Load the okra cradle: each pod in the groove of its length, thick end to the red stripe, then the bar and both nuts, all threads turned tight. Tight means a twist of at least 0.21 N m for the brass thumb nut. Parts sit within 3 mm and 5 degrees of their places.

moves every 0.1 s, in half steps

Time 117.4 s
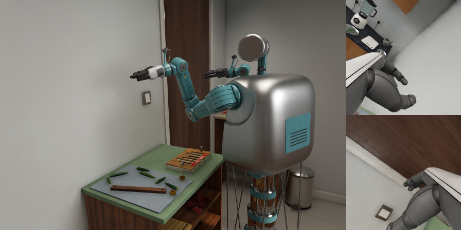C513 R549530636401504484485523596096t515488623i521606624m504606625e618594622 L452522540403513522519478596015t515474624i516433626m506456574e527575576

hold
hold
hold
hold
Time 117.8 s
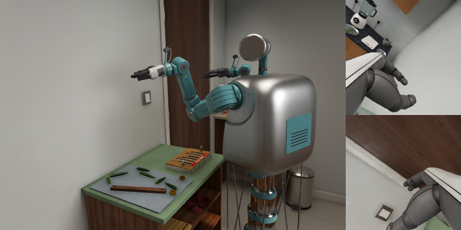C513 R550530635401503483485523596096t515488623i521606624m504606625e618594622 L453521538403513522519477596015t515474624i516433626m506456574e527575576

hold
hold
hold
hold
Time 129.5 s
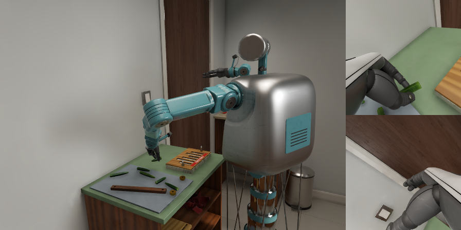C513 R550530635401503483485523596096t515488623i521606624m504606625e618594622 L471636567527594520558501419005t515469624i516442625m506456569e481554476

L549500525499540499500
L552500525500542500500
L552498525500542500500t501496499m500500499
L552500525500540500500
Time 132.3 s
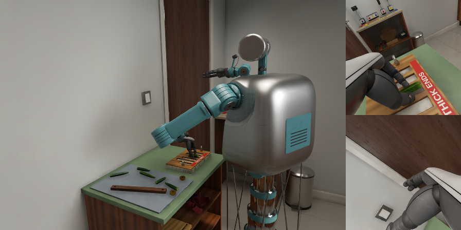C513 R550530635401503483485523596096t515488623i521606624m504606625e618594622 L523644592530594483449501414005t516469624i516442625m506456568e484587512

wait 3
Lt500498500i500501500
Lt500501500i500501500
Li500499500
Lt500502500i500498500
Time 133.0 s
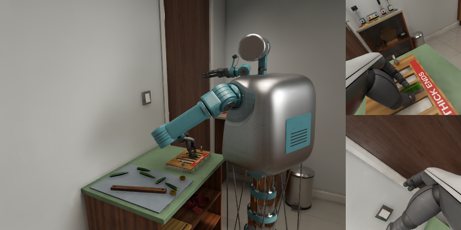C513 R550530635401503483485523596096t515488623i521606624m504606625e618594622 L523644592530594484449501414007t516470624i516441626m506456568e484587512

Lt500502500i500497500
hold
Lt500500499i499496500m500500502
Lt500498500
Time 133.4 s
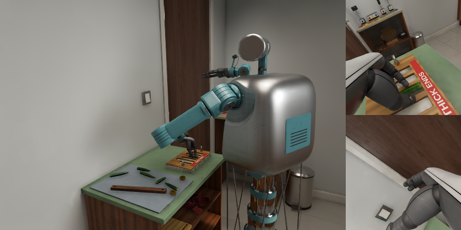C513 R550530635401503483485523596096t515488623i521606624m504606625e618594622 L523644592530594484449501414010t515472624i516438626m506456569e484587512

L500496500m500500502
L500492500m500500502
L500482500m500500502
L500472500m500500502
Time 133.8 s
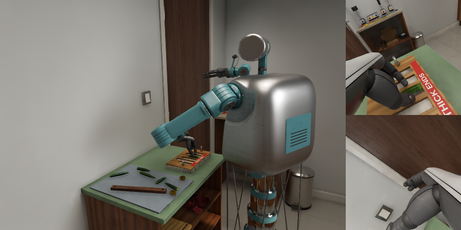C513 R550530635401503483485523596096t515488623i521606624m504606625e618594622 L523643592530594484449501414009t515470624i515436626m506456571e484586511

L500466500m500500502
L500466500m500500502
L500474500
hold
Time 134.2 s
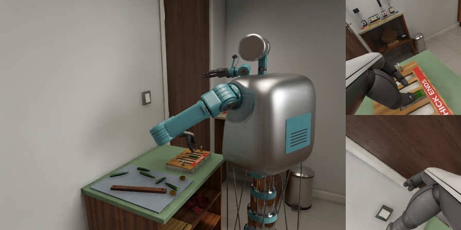C513 R550530635401503483485523596096t515488623i521606624m504606625e618594622 L523636592530594484449501414009t516470624i515436626m507456574e482584511

hold
hold
L501500501500502500500t500498499i501503499
L503500503t500496499i501505499m500500498
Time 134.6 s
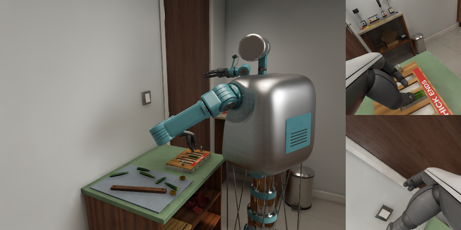C513 R550530635401503483485523596096t515488623i521606624m504606625e618594622 L523636592530594483448501414007t516469624i516437625m507456574e482584511

L503510503497504500500t500499500i500502500m499500500
L501520501497506500500t500498500i500503500m500500499
L501516501t500498500m500500498
Lt499500500i499500500m500500501
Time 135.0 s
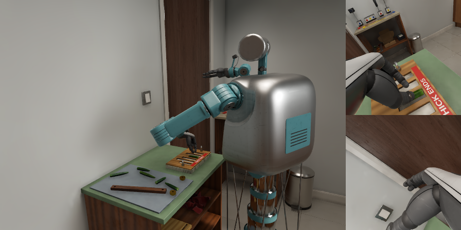C513 R550530635401503483485523596096t515488623i521606624m504606625e618594622 L524638593530594481446500416003t516467624i516441625m506456572e483585513

L500502500
Li500498500
L500500500i500499500
L500506500
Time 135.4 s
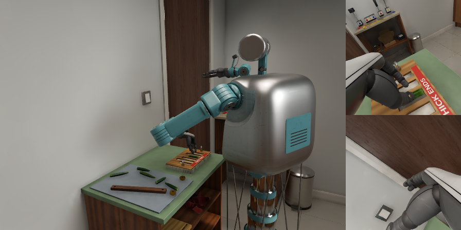C513 R550530635401503483485523596096t515488623i521606624m504606625e618594622 L524639593529594481446500416005t515468624i516439625m506456574e483585513

L499518501501498501500
L499526501
L499526499
L499520499
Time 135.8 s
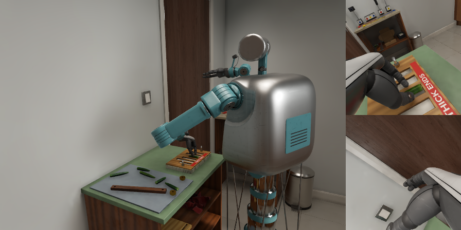C513 R550530635401503483485523596096t515488623i521606624m504606625e618594622 L524644593529594482447500415005t515468624i516439625m506456574e484587513

L500512500
L500506500
L497502497
L497500494
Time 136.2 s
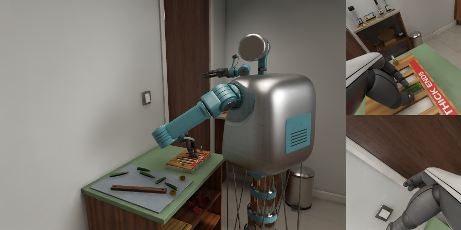C513 R550530635401503483485523596096t515488623i521606624m504606625e618594622 L523645592529594482447500415005t515468624i516439625m506456574e484587513

L496498493
L496500496
hold
L500496500
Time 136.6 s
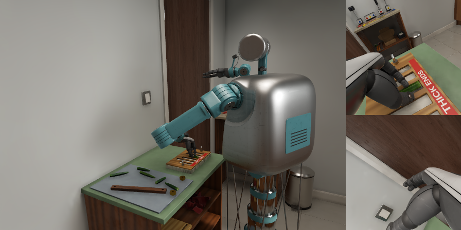C513 R550530635401503483485523596096t515488623i521606624m504606625e618594622 L523645591529594482447501415005t515468624i516439625m506456574e484587512

L500490500
L500482500
L500474500
L500470500
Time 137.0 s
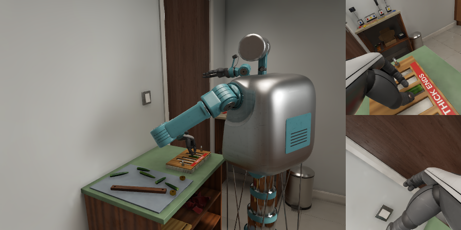C513 R550530635401503483485523596096t515488623i521606624m504606625e618594622 L523640592529594482447500415005t515468624i516439625m506456574e483586511

L501470499
L501478499
hold
hold
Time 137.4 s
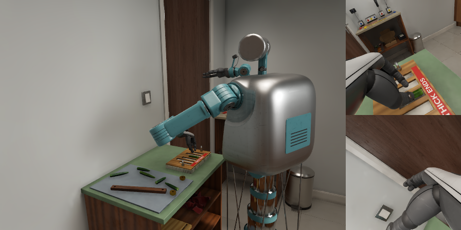C513 R550530635401503483485523596096t515488623i521606624m504606625e618594622 L523637591529594482447500415005t515468624i516439625m506456574e482584511

hold
L492490486t500507500i499493500
L484480466501502501500
L476480443506504506500
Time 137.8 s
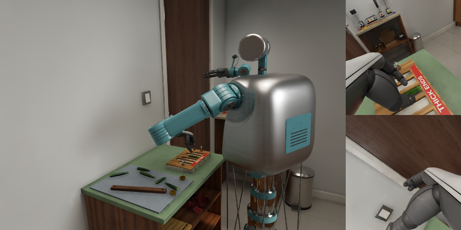C513 R550530635401503483485523596096t515488623i521606624m504606625e618594622 L521634587528595483446501416014t515473624i515433625m506456574e481582508

L469484424507504510500i500498500
L465490411510506513500
L464494404512510516500
L463496403514512520500
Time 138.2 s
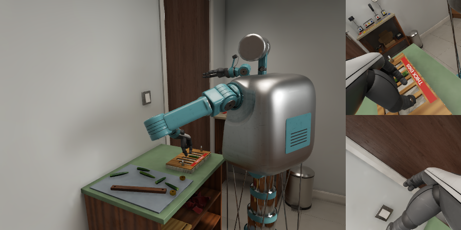C513 R550530635401503483485523596096t515488623i521606624m504606625e618594622 L513632568517598490442502419015t515474624i515432625m506456574e479570489

L463498403515512522500
L463502403516512520500
L461506401518512522500
L461508401518512522500e527396450
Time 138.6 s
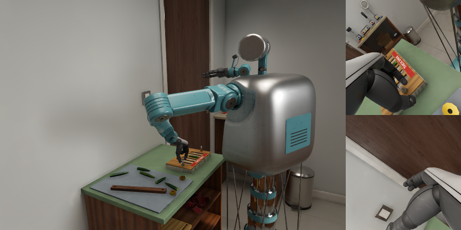C513 R550530635401503483485523596096t515488623i521606624m504606625e618594622 L505633551503600500436502424015t515474624i515432625m506456574e482548474

L461510401518512522500e532412458
L460514403518512522500e538436456
L461518401515512519500
L463520411515510516500
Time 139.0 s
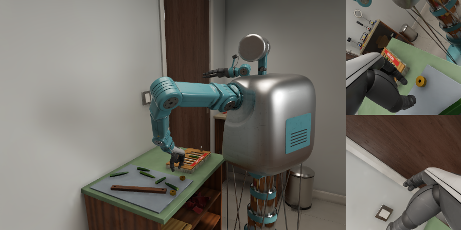C513 R550530635401503483485523596096t515488623i521606624m504606625e618594623 L495636528487598515429501429015t515474624i515432625m506456574e489534464

L467524419512510513500
L478528436508508509500e531516463
L486526456504504504500e520524475
L492516477501502501500
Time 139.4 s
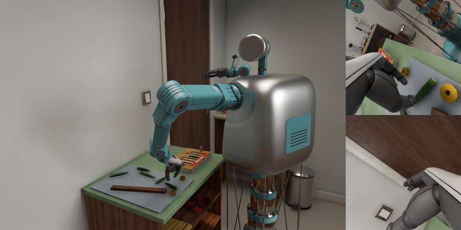C513 R550530635401503483485523596096t515488623i521606624m504606625e618594623 L491641517482596521426502432015t515474624i515432625m506456574e496536456

hold
hold
hold
L501512501
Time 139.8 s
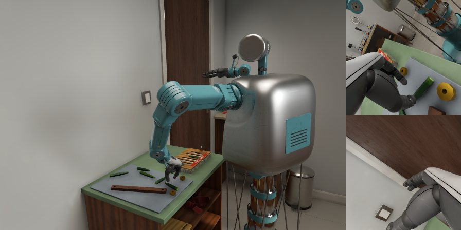C513 R550530635401503483485523596096t515488623i521606624m504606625e618594623 L491641516483596521426501433015t515474624i515432625m506456574e497537455

L501524501499502501500
L501530501e494524500
L504530502e496530501
L501528501e496526501
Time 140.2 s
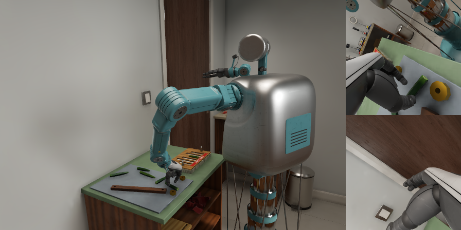C513 R550530635401503483485523596096t515488623i521606624m504606625e618594623 L491647517482596521425501433015t515474624i515432625m506456574e495541456

L500524500
L499516501
L500510500
L500504500
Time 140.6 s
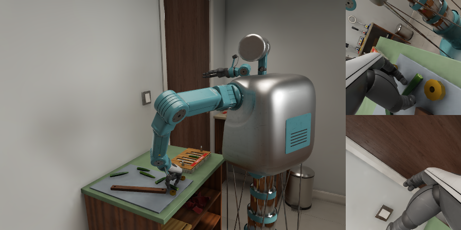C513 R550530635401503483485523596096t515488623i521606624m504606625e618594623 L491650517482596521426501433015t515474624i515432625m506456574e494544457

L501502499
hold
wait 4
Lt501496500i500503500
Li500504500
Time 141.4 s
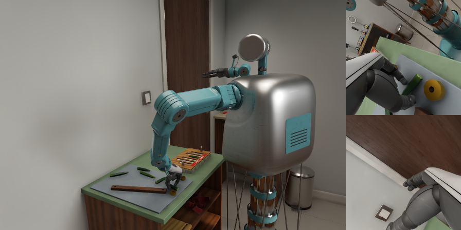C513 R550530635401503483485523596096t515488623i521606624m504606625e618594623 L491650517482596521426501433014t515474624i515433625m506456574e494544457

Lt500496500i500504500
Lt500497500i500505500
Lt500497500i500505500
Lt500497500i500505500
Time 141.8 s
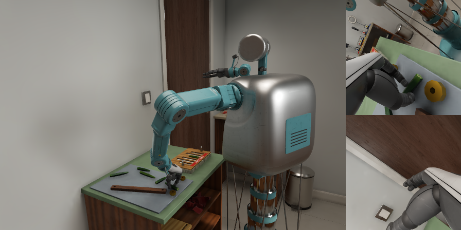C513 R550530635401503483485523596096t515488623i521606624m504606625e618594623 L491650517482596521426501433008t515470624i515437625m506456574e494544457

Lt500497500i501505500
Lt500501500i500502500
Lt500498499i501504498m500500499
Lt500497499m500500497
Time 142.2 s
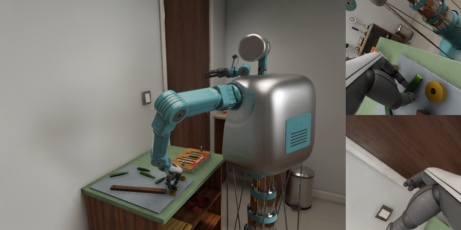C513 R550530635401503483485523596096t515488623i521606624m504606625e618594623 L491650517482596521426501433006t515469624i516440626m506456574e494544457

L499492501t501495499i501504499
L500470503i500503500m500500497
L501444504m500500497
L502420514501496501500t500496499i500504499
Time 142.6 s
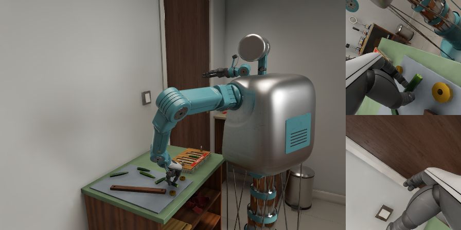C513 R550530635401503483485523596096t515488623i521606624m504606625e618594623 L491644517482596521426501433005t516468624i516441626m506456570e496541455

L503412535501494501500
L505424567500492500500
L509446591500490500500
L514468605501486499500
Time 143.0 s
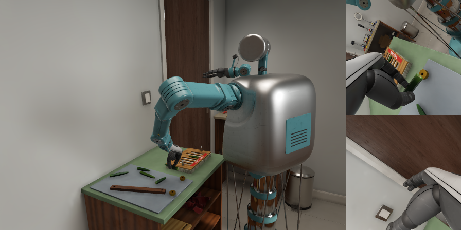C513 R550530635401503484485523596096t515488623i521606624m504606625e618594623 L492630527480596520429500430005t516468624i516441626m506456569e497533456

L519484607501486499500
L523494597501488499500
L525498587501488499500
L528500584501488499500
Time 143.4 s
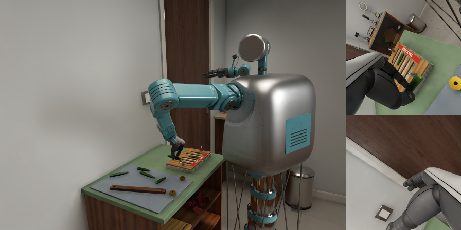C513 R550530635401503484485523596096t515488623i521606624m504606625e618594623 L497627549479596517436500423005t516468624i516441626m506456569e486536468

L533504587501488499500
L537508594501486501500
L543514597501486501500
L550520596501486501500
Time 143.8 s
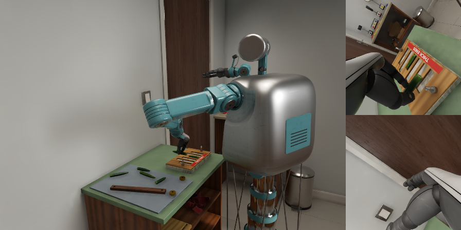C513 R550530635401504484485523596096t515488623i521606624m504606625e618594623 L505629569478596516443501418005t516468624i516441626m506456569e480557479

L556528588501488501500
L555532575501490501500
L544536552501494499500
L530532532500496500500
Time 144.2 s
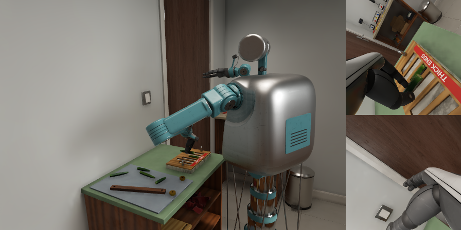C513 R550530635401504484485523596096t515488623i521606624m504606625e618594623 L515635584477596515449501414005t516468624i516441626m506456569e481578494

L515518513
L504506504
hold
hold
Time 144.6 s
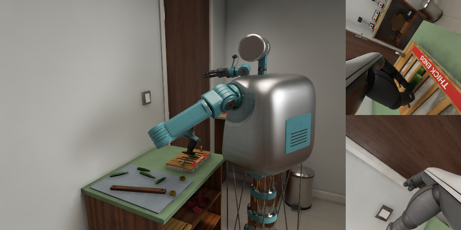C513 R550530635401503483485523596096t515488623i521606624m504606625e618594623 L517638586476596514450500414005t516468624i516441626m506456569e482582496

L500510500501502499500
L500520500500502497500
L499526499
L500524500
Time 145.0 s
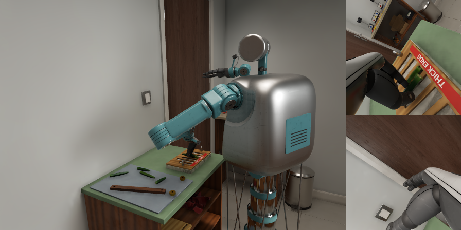C513 R550530635401503483485523596096t515488623i521606624m504606625e618594623 L517641586477596515449501414005t516468624i516441626m506456569e483582496

L500518500500502500500
L500512500
L500506500
hold
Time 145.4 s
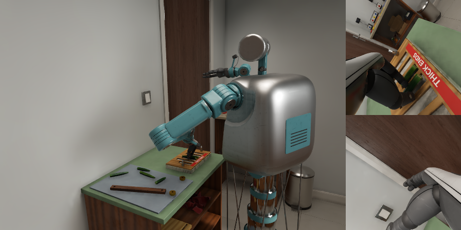C513 R550530635401503483485523596096t515488623i521606624m504606625e618594623 L517644586478596515448501415005t516468624i516441626m506456569e483584496

hold
Lt500497499i500503499
Lt500499500i500501500
Lt500501500i500499500
Lt500501500i500498500
Lt500502500i500498500
Lt500502500i499498500
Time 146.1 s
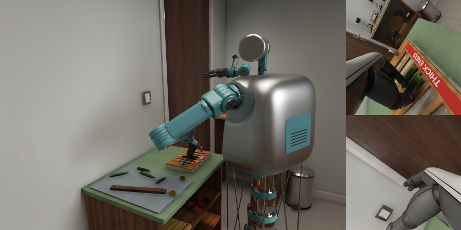C513 R550530635401503483485523596096t515488623i521606624m504606625e618594623 L517644586478596515448501415007t515470624i516439626m506456569e483584496

Lt500501500i499497500m500500501
Li500497500m500500502
Lt500499500m500501503
L500496500m500501503
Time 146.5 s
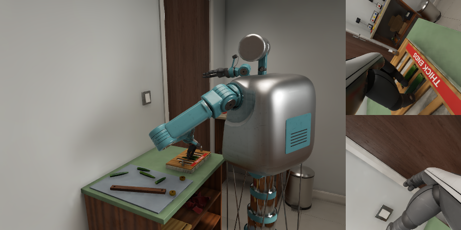C513 R550530635401503483485523596096t515488623i521606624m504606625e618594623 L517644586478596515448501415010t515471624i516437626m506456571e483583496

L500488500m500500502
L500476500m500500502
L500466500
L500466500m500500501
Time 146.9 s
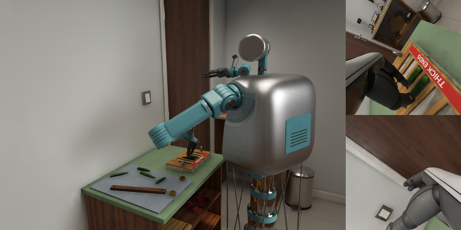C513 R550530635401503483485523596096t515488623i521606624m504606625e618594623 L517640586477596515448501414009t515470624i516436626m506457574e482582496

L500470500
L500482500
hold
hold
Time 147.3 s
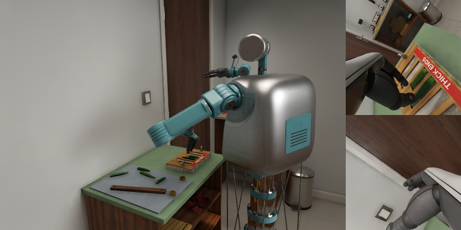C513 R550530635401503483485523596096t515488623i521606624m504606625e618594623 L517636586478596515448501415009t515470624i516436626m506457574e481580496

hold
L485492490500498500500t500504500i500496500
L469484482499492499500
L464484479499482496500
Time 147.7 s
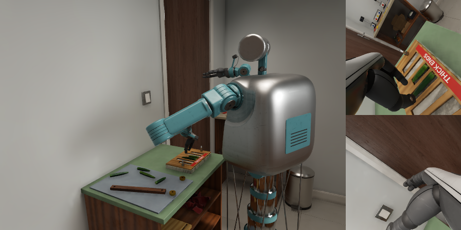C513 R550530635401503483485523596096t515488623i521606624m504606625e618594623 L514634584477596514450501413013t515473624i516433626m506457574e481577493

L464490479497472494500
L465494481497464494500
L465496481499462493500
L468498481497462491500
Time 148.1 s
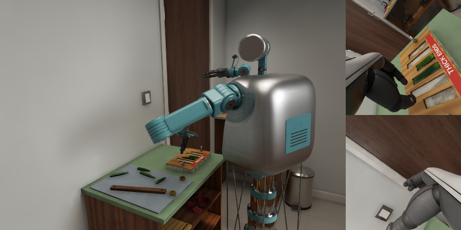C513 R550530635401503483485523596096t515488623i521606624m504606625e618594623 L507632580480598507472501404015t515474624i516432626m506457574e480573488

L471498484497462491500
L472498485499462493500
L472498485499462493500
L473500487500462492500
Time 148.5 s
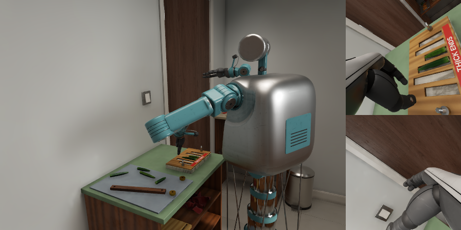C513 R550530635401503483485523596096t515488623i521606624m504606625e618594623 L500632576485599500503501400015t515474624i516432626m506457574e481571485

L473500487502462493500
L475500485502462493500
L476500487502462493500
L476500487502462493500
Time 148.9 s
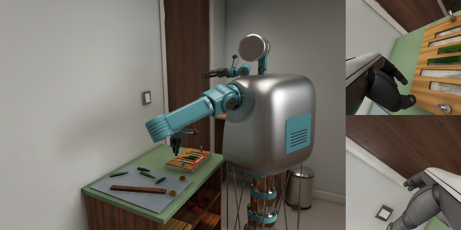C513 R550530635401503483485523596096t515488623i521606624m504606625e618594623 L495632573491600498531501405015t515474624i516432626m506457574e481570483

L476500487502462493500
L476500487503462492500
L479502487504460493500
L479502487503460494500
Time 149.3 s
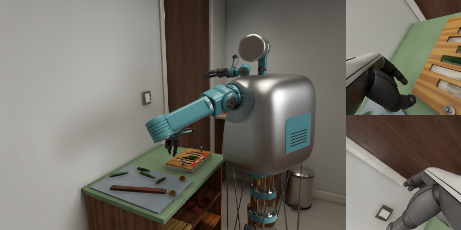C513 R550530635401503483485523596096t515488623i521606624m504606625e618594623 L491632570496600499554501416015t515474624i516432626m506457574e482570482

L479500487503462494500
L476500487506462494500
L478502485506462494500
L479502487506462494500
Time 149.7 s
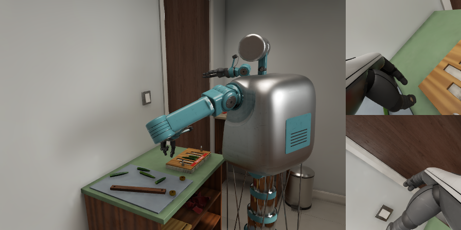C513 R550530635401503483485523596096t515488623i521606624m504606625e618594623 L486632567501600502577501437015t515474624i516432626m506457574e482571481

L479502487506462494500
L479502487506462497500e500502503
L479502487506462497500
L479502487507462499500
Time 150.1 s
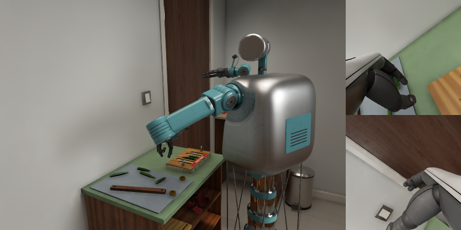C513 R550530635401503483485523596096t515488623i521606624m504606625e618594622 L482632565503600507590501457015t515474624i516432626m506457574e482571482

L479504484507462496500
L479502484509462497500
L479502487507462499500
L479504487507462499500
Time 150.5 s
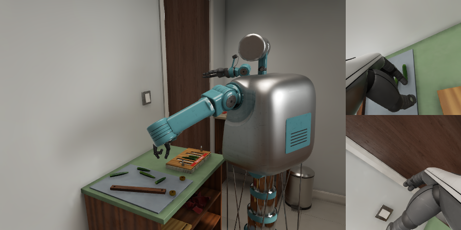C513 R550530635401503483485523596096t515488623i521606624m504606625e618594622 L477633562501599514599500488015t515474624i516432626m506457574e483573482

L479504487507462499500
L481504485507462502500
L481504485507462502500
L478504485507462502500
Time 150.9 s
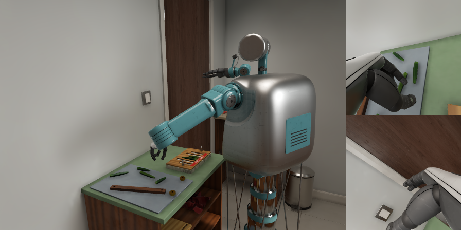C513 R550530635401503483485523596096t515488623i521606624m504606625e618594622 L473634560497598519599501512015t515474624i516432626m506457574e484577483

L478506485507462502500
L478506485507462502500
L476506484507462502500
L476508484506462503500
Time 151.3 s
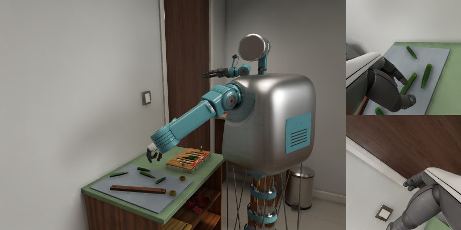C513 R550530635401503483485523596096t515488623i521606624m504606625e618594622 L467635556489597523591500542015t515474624i516432626m506457574e486581484

L476508484507462504500
L475510482507462504500e505516511
L474512481506462506500e504516513
L472514482506464506500
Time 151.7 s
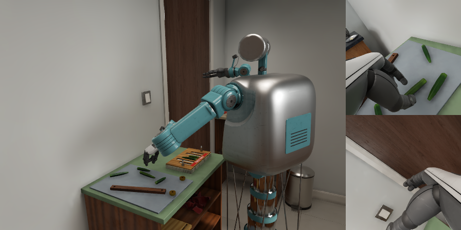C513 R550530635401503483485523596096t515488623i521606624m504606625e618594623 L462637552479595523575501566015t515474624i516432626m506457574e487585486

L474516484504466504500
L476516487503472503500
L483516491503480503500
L492510494
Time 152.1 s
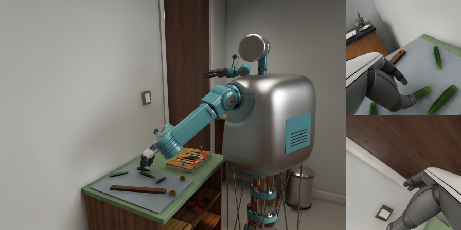C513 R550530635401503483485523596096t515488623i521606624m504606625e618594623 L457641550473594521562500578015t515474624i516432626m506457574e489589488

L497504497500496503500
L500500500
L501500501500500500500
hold
L500506500
